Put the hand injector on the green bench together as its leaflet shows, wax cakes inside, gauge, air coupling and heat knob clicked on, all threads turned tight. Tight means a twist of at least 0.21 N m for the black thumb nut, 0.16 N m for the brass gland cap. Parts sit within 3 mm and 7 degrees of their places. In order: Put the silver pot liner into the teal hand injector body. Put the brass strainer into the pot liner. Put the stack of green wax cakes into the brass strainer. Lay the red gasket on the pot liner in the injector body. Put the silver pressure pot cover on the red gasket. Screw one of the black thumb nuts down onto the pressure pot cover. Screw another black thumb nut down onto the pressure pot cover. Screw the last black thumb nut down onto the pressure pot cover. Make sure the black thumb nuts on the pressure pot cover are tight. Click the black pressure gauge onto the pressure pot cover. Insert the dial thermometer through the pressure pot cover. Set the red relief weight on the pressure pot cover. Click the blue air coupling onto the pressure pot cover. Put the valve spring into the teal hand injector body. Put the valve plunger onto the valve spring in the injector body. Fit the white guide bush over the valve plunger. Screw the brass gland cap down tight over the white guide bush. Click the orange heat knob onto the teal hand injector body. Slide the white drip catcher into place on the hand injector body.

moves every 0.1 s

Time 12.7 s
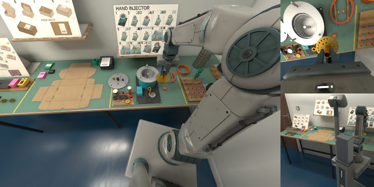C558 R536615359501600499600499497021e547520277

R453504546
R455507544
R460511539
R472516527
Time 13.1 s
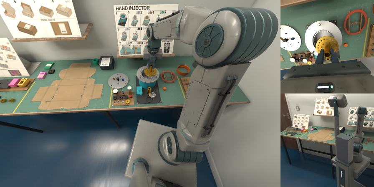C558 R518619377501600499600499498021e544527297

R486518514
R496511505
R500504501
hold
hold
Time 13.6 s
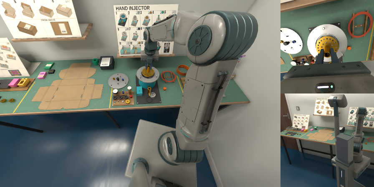C558 R515623379500600500600500498021e542530303

hold
R501501499
R501504499500500501500
R501505499
R500505500
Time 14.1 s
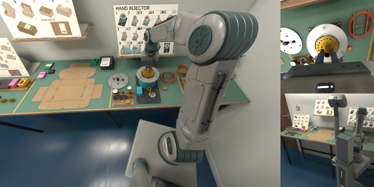C558 R516625379500600500600500498021e542530303

R500505500
R500506500
R500505500
R500505499
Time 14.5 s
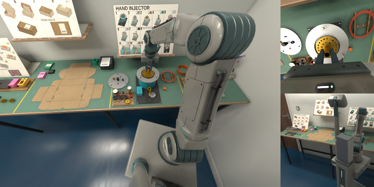C558 R516627379500600500600500498021e542531304

hold
hold
hold
R500505500e504502503
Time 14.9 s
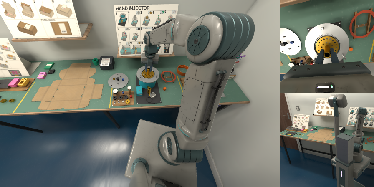C558 R516628379500600500600500498021e542531304

R500511500
R500518501
R500521500
R500524500
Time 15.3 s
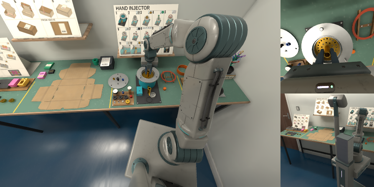C558 R516636379500600499600500498021e543533307

R500522500
R500517500
R500512499
R500508499
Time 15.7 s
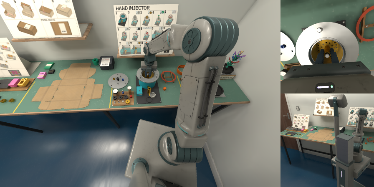C558 R515644379500600500600500498021e543535311

R500507500
hold
hold
hold
R501500500501500500510
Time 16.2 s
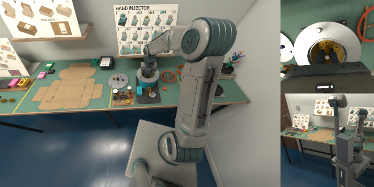C558 R515645379500600499600500498021e542536312

R500500500500500500509
R500500500500500500500
R500500500
R500492499
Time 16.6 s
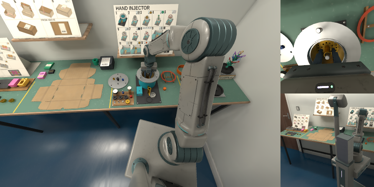C558 R515645379500600500600500498030e542536312

R500479499
R502466500
R504456501500499500500
R512456504500497500538
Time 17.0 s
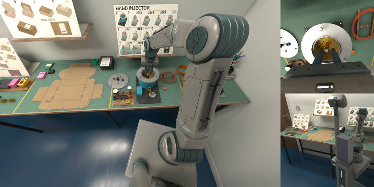C558 R516632379500600500600500498030e543532306

R526462508500493500500
R533471510499491500500
R529480509499493499500
R518488506500496499500
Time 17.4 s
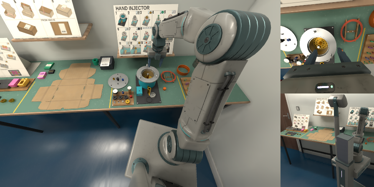C558 R527619383500600500600500508068e547530302

R508495502
R503498500500499500500
R500500500
hold
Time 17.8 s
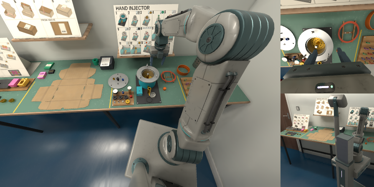C558 R529618383500600500599500510068e548530302

hold
hold
B499500495
B498500486
B497500475
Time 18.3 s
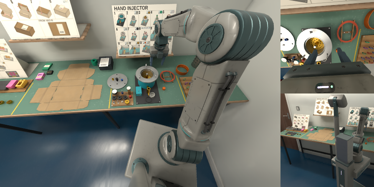C558 R529618383500600500599500510068e548530302

R502500500 B496500465
B494500456
B492500447
B491500440
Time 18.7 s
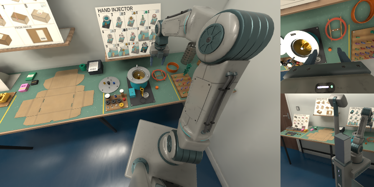C558 R530618383500600500599500510068e547530303

B491501434
R501500500 B491501428
B490501423
R501499500500501500500 B489501420
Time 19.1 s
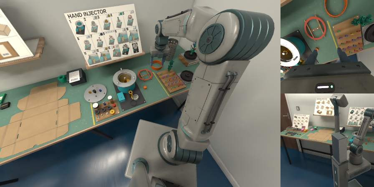C558 R530618383500600500599500510068e547530303

B488501418
B488501417
B488501417
B489501418
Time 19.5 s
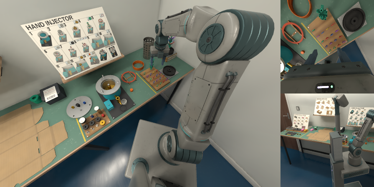C558 R530617383500600500600500510068e547530303

B489501421
B490501425
B491501431
B491501438
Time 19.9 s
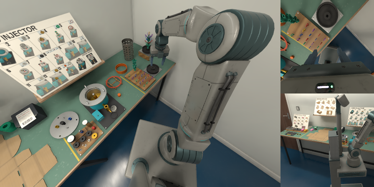C558 R530618383500600500600500510068e547530303

B492501445
R499500499 B493501453
B495501462
B496500471
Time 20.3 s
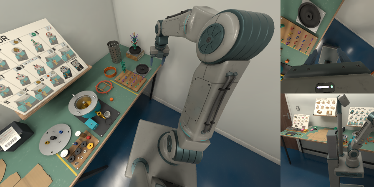C558 R530618383500600500600500510068e548530302

R499500500 B498500481
R499500500500499500500 B499500490
B497500498
B490500500
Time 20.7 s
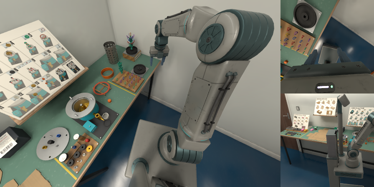C558 R530618383500600499599500510068e548530302

B482500501
R499499499 B473500501
B464500502
B456500502
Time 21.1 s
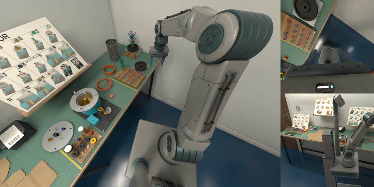C558 R529618383500600499599500510068e549530304

B450500502
B444500501
B439500501
B435500500
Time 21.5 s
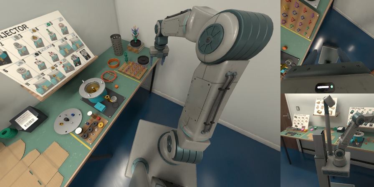C558 R529618383500600500599500510068e549530306

B431500500
B429500500
B428500500
B429500500
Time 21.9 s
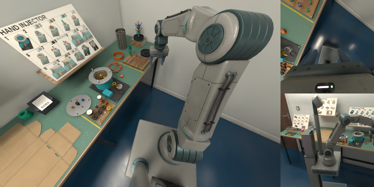C558 R529618383500600500599500510068e549530306

B430500500
B432500500
B436500500
B441500500
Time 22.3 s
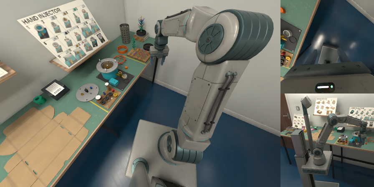C558 R529617383500600500599500510068e549530306

B446500500
B452500500
B460500500
B468500500
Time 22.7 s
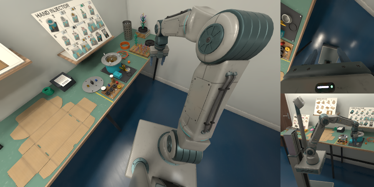C558 R529617383500600500599500510068e549530304

B476500500
B484500500
hold
B500500503
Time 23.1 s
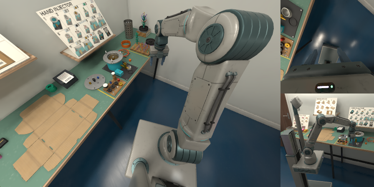C558 R529618383500600500599500510068e548530302

B504500509
B506500518
B509500527
B511500535
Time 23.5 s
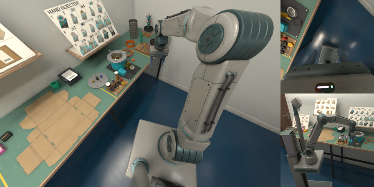C558 R529618383500600500599500510068e549530302

R499500500 B514501542
B516501549
B518501555
B520501560
